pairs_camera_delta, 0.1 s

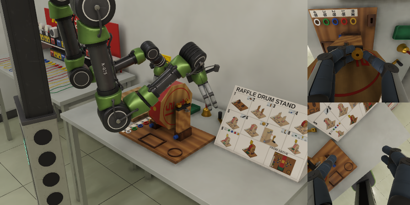R 217 -13 1377, 39 82 43, 12 42 -90, 101, tips 0 -60 145, 12 58 147, -12 58 147. L 45 -63 1760, 4 90 42, 79 -28 54, 15, tips 0 16 145, 12 -16 146, -12 -16 146. Base. Camera 905, -3 -90 -43

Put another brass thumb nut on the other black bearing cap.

R: position x=+0 y=+0 z=+0 grip=+1 thumb thumb_x=+0 thumb_y=+0 thumb_z=+0 index index_x=+0 index_y=+0 index_z=+0 middle middle_x=+0 middle_y=+0 middle_z=+0 | L: position x=+0 y=+1 z=+1 rotation rx=+0.0 ry=+0.1 rz=+0.0 grip=+4 thumb thumb_x=+0 thumb_y=+2 thumb_z=+0 index index_x=+0 index_y=-3 index_z=+0 middle middle_x=+0 middle_y=-3 middle_z=+0 | base forward=+0 left=+0 turn_left=+0.0
